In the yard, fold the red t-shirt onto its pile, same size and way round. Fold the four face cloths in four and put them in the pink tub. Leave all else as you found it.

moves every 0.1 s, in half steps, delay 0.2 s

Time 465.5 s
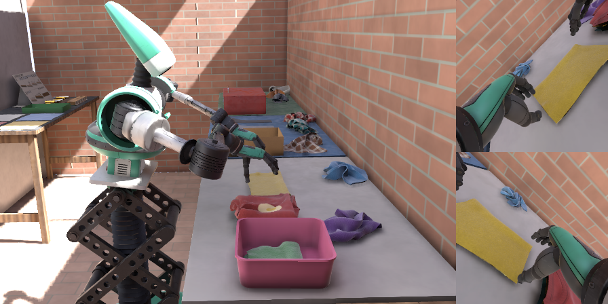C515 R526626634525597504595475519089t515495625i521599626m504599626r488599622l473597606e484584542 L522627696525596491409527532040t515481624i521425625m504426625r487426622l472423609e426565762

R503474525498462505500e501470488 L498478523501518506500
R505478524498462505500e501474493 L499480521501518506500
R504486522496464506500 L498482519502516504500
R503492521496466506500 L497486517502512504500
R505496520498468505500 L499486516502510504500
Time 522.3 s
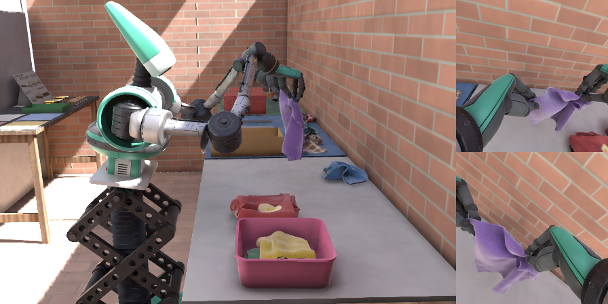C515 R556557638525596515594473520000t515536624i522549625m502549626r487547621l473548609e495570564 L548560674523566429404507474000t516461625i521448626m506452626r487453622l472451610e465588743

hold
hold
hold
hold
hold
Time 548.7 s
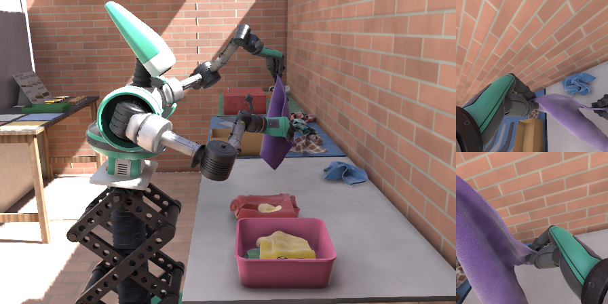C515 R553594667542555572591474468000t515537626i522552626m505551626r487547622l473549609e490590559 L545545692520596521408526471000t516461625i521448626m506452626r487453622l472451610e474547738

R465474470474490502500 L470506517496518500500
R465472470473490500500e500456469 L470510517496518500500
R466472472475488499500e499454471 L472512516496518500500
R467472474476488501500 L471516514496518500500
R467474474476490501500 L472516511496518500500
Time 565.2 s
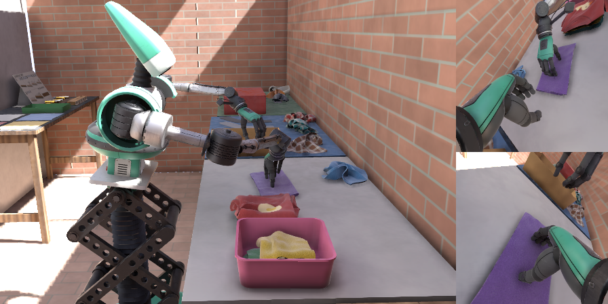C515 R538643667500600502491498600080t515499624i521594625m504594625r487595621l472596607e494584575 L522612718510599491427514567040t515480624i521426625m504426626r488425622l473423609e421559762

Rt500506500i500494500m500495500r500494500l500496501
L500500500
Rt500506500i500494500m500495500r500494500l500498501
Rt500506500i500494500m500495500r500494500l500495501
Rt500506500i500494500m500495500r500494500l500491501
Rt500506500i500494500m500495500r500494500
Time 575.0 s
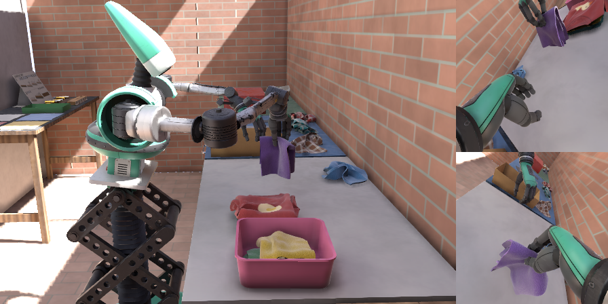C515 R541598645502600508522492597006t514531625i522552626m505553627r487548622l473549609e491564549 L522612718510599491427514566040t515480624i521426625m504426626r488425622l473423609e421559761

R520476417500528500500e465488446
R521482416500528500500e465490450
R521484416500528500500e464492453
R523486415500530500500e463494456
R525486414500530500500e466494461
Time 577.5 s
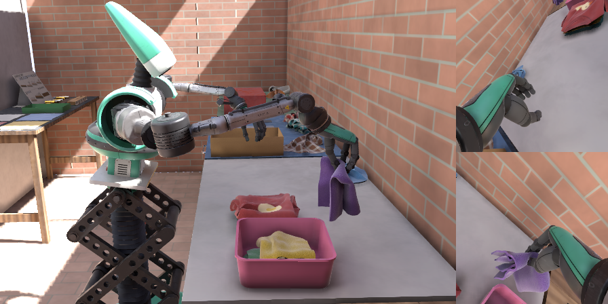C515 R574590535510599502598490515003t507532625i522548625m506553628r487549622l473549609e464560517 L522612718510599491427514567040t515480624i521426625m504426626r488425622l473423609e421559761

R514530420500518500500
R512536428498516501500
R510532437497514499500
R505524451499512498500
R502516463499508498500
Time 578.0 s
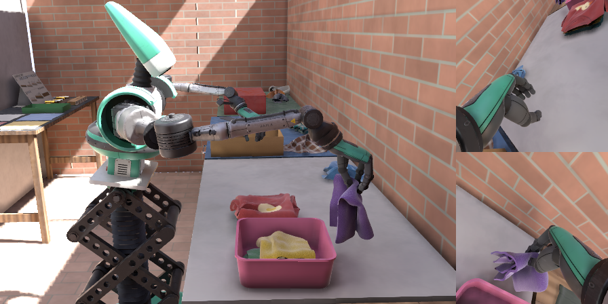C515 R578597514510600500599490498003t506533624i521547625m505554628r487548622l473549609e466562518 L522612718510599491427514566040t515480624i521426625m504426626r488425622l473423609e421559761

R501508479500506500500
hold
hold
hold
hold
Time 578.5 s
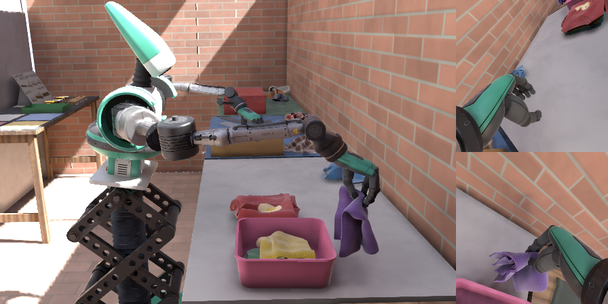C515 R579601506510599500599490491003t505533624i521547625m505554628r487548622l473549609e467563518 L522612718510599491427514567040t515480624i521426625m504426626r488425622l473423609e421559761

hold
hold
hold
hold
hold
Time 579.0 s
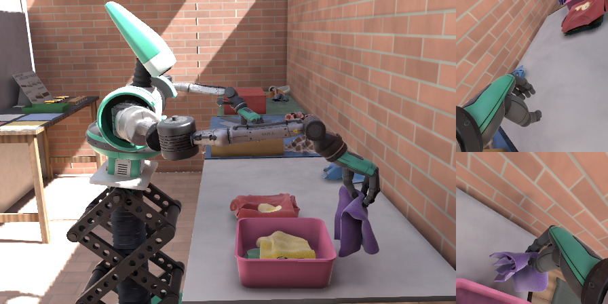C515 R579601506510599499599490491003t505533624i521547625m505554628r487548622l473549609e467563518 L522612718510599491427514567040t515480624i521426625m504426626r488425622l473423609e421559761

hold
hold
hold
R494504501
R485510501499500498500
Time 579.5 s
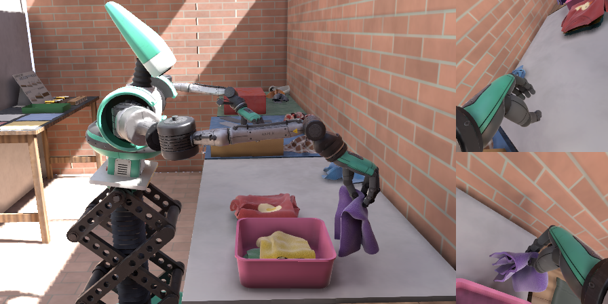C515 R579601506510599499599490491003t505533624i521547625m505554628r487548622l473549609e467563518 L522612718510599491427514567040t515480624i521426625m504426626r488425622l473423609e421559761

R476516501
R471516501500500496500
R470514501500500496500
R468512502500500496500
R464508504500500496500
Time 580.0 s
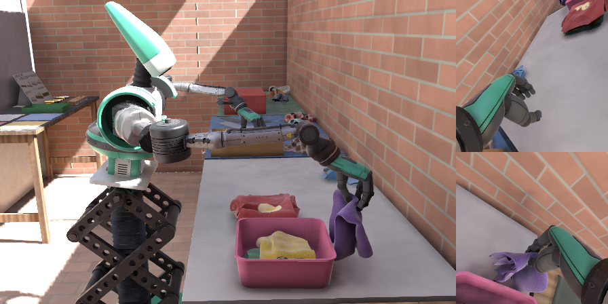C515 R575604506512599499599488491003t505533624i521547625m505554628r487548622l473549609e461564515 L522612718510599491427514567040t515480624i521426625m504426626r488425622l473423609e421559761

R461506501499500494500
R461504501501500493500
R461504501501500493500
R462504503501500493500
R462506503499500494500
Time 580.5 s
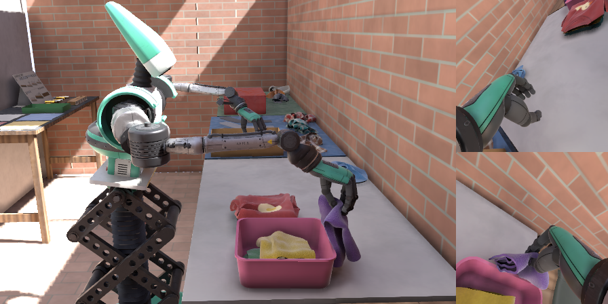C515 R566607507518598498598482491003t505533624i521547625m505554628r487548622l473549609e449565509 L522612718510599491427514567040t515480624i521426625m504426626r488425622l473423609e421559761

R463504502499500494500
R462506500500500491500
R461508501501500493500
R461508501499502494500
R463508502499502494500
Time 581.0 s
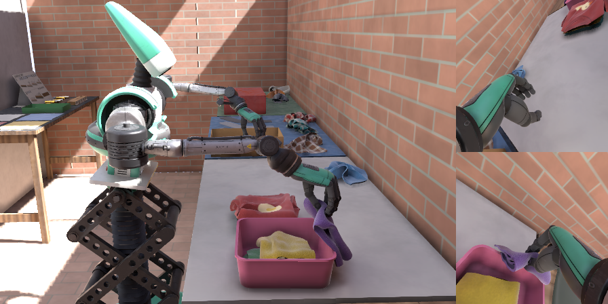C515 R556608507524597498597475491002t505533624i521547625m505554628r487549622l473549609e437564505 L522612718510599491427514567040t515480624i521426625m504426626r488425622l473423609e421559761

R463510502501502493500
R463510502501500493500
R463510502499500494500
R463510502499500494500
R463512502499500494500e458500500
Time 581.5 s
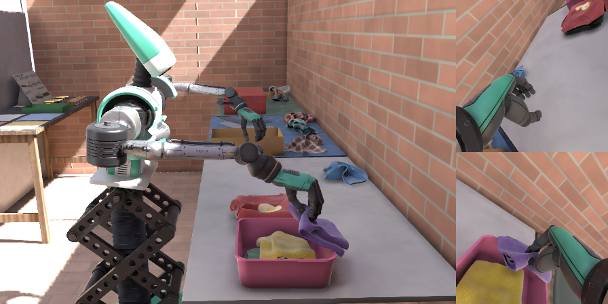C515 R547610508531595497595469490002t505533624i521547625m505554628r487549622l473549609e425563504 L522612718510599491427514567040t515480624i521426625m504426626r488425622l473423609e421559761

R463514502499500494500
R465512501501500493500
R467514501500500496500
R473510500500500496500
R479508502500500496500
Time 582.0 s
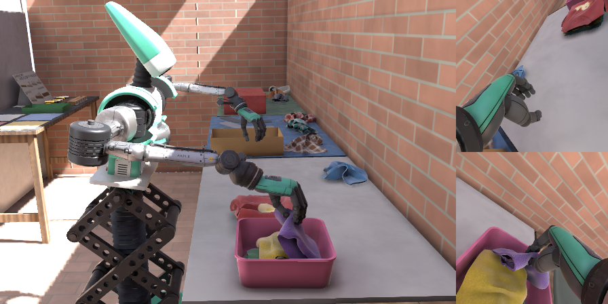C515 R537614508536593496593464490002t505534624i521547625m505554628r487549623l473549609e415562505 L522612718510599491427514567040t515480624i521426625m504426626r488425622l473423609e421559761

R485506501
R492504502
hold
hold
hold
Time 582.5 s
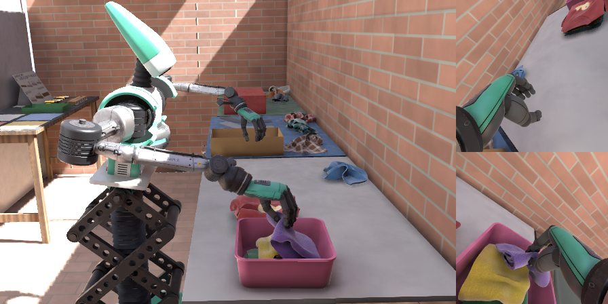C515 R533616509539592496592461490002t505534624i521547625m505554629r487549623l473549609e410561506 L522612718510599491427514567040t515480624i521426625m504426626r488425622l473423609e421559761

hold
R494502501499500498500
R487504504
R480506505501502497500
R477508507500502496500
R474510506
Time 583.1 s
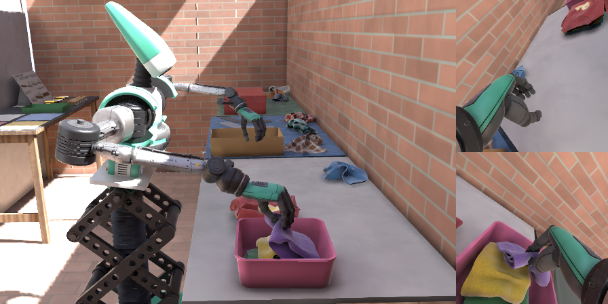C515 R531616509539592496591461490002t505534624i521547625m505554629r487549623l473549609e408561506 L522612718510599491427514567040t515480624i521426625m504426626r488425622l473423609e421559761

R475512508501500497500
R474514506501502497500
R475514508
R477514507499502498500
R477516507498502496500
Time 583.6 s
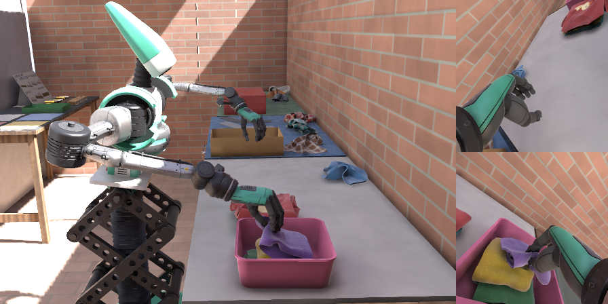C515 R524620511542591495590458489002t505534624i521547625m505554629r487549623l473549609e402563508 L522612718510599491427514567040t515480624i521426625m504426626r488425622l473423609e421559761

R478516506
R482514504
R486510503502502499500
R490508503
R495504503
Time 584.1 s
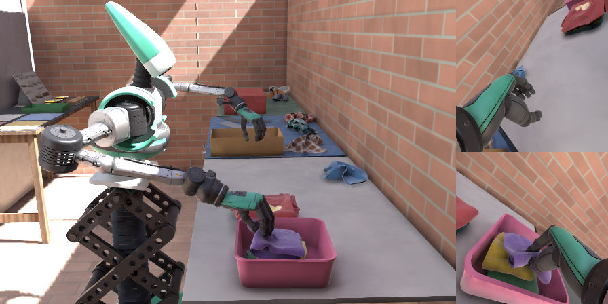C515 R519624512543590494589457488002t505534624i521547625m505554629r487550623l473549609e397566510 L522612718510599491427514567040t515480624i521426625m504426626r488425622l473423609e421559761

hold
hold
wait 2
R502500499499498498500
R505502497
R510504497500496500500
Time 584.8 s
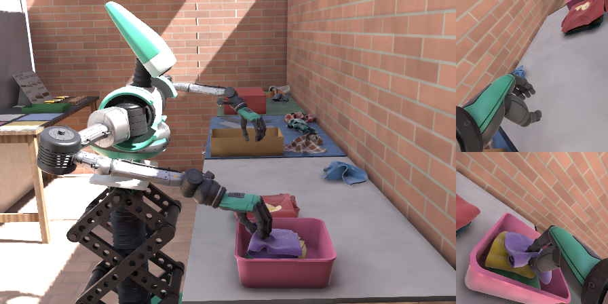C515 R518624513543590494589456487002t505534624i521547625m505554629r487550623l473549609e395567510 L522612718510599491427514567040t515480624i521426625m504426626r488425622l473423609e421559761

R513504498500496500500
R513504498500496500500
R513502498500496500500
R513504500500494500500
R513504498
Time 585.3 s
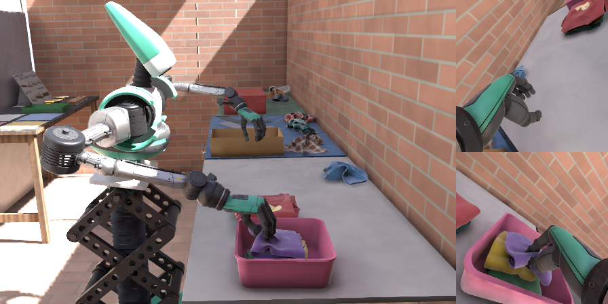C515 R521625512544590495589456490002t505534624i521547625m505555629r487550623l473549609e398567509 L522612718510599491427514567040t515480624i521426625m504426626r488425622l473423609e421559761

R510504497500496500500
R506502499
hold
hold
hold
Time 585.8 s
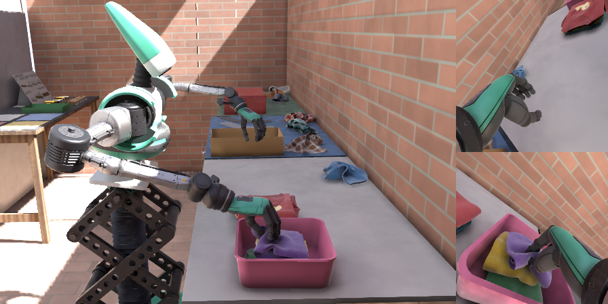C515 R523626512543590497590456494002t505534624i522548625m505555629r487549623l473549609e401566508 L522612718510599491427514567040t515480624i521426625m504426626r488425622l473423609e421559761

Rt513538483i497483491m500485491r501496497l499502501
R500498500501500502500t511518494i499501499m499501497r500508500l498509502
Rt510493500i500521502m501510497r500518501l498521501
R500498500t510483501i500527501m501518498r499524501l500523500
R500498500501500502500t510481501i499522499m502514498r502519499l501515499
Rt505484500m501513499r501510498l501508499
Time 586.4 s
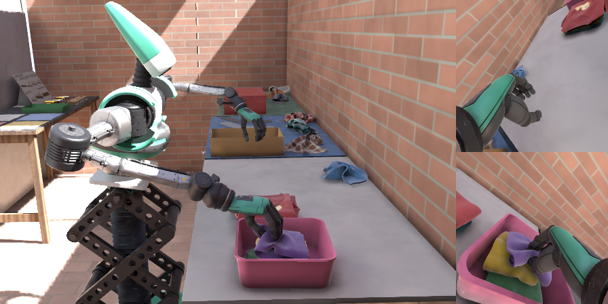C515 R523626512543590497590457494014t510532624i522560626m503562626r486562623l470564611e402565508 L522612718510599491427514567040t515480624i521426625m504426626r488425622l473423609e421559761

R498498501499500503500t501495499i499502499m501505499l501505499
R497496499499500503500t499501500i500499500
hold
R498498501501500502500
R500498500502500504500
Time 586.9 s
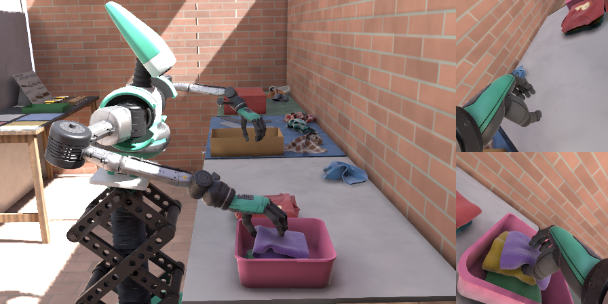C515 R523626512541591497591459494045t516516624i521576625m504576625r487576621l472578609e402563508 L522612718510599491427514567040t515480624i521426625m504426626r488425622l473423609e421559761

R498498501
hold
hold
hold
R491490500499500507500
R482482500500500513500
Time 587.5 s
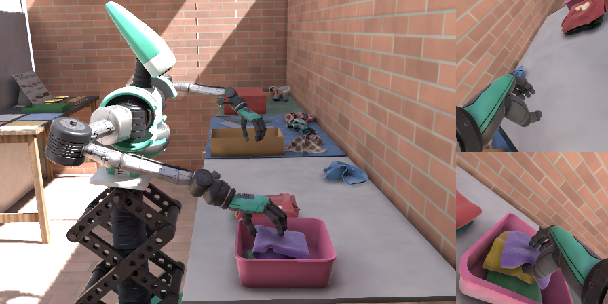C515 R523625512539592498592461493043t515517624i521575625m504576625r487576621l472578609e403561507 L522612718510599491427514567040t515480624i521426625m504426626r488425622l473423609e421559761

R483472502502500517500e502454504
R488464503502498517500e502460504
R496456506501496515500e506464504
R503450507500494513500e508474503
R509450514501492511500
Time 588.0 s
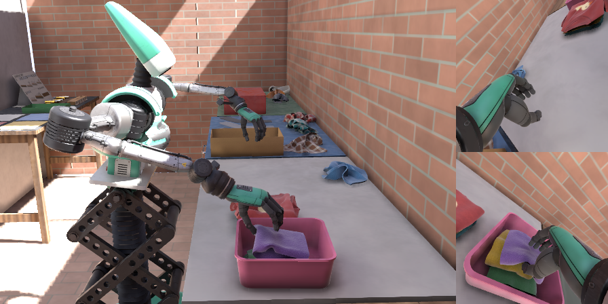C515 R519620512529596498595471494043t516518624i521575625m504576625r487576621l472578609e403553508 L522612718510599491427514566040t515480624i521426625m504426626r488425622l473423609e421559761

R510452515502490508500
R511458517501490506500
R511464519500492504500
R513468523501492502500
R515468526501494502500
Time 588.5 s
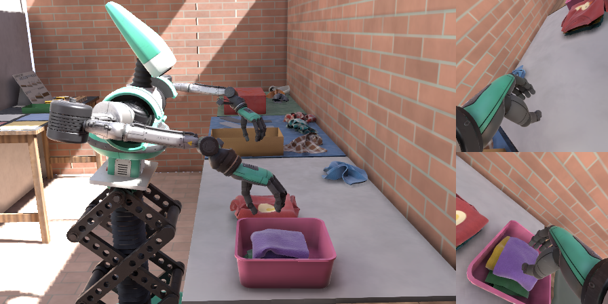C515 R521608516521598500598479501043t516518624i521575625m504576625r487576621l472578609e405550508 L522612718510599491427514567040t515480624i521426625m504426626r488425622l473423609e421559761

R517470530501494502500
R518472533499494503500
R519472535499494503500
R523474538500494500500
R525476541500494500500
